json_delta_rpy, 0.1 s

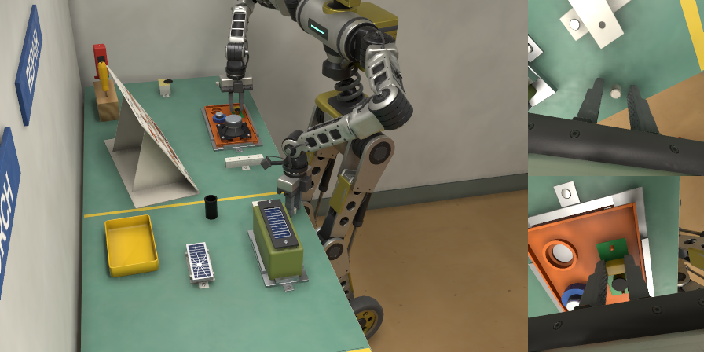R 251 -301 36, 0 0 -100, -98 22 0, 23. L 337 300 14, 0 0 -100, -85 -53 0, 31. Base. Camera 1064 1606 1090, -37 -75 -54, -90 43 1

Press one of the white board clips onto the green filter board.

{"right": {"grip": 0.00}}
